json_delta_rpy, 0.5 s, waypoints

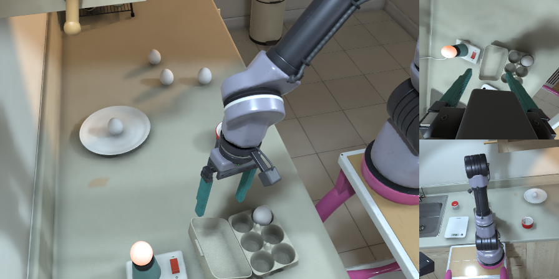R 666 -44 195, 20 2 -98, -94 -28 -20, 80. Camera 786 404 847, -15 -68 -72, -97 23 -1

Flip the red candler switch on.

{"done": true}
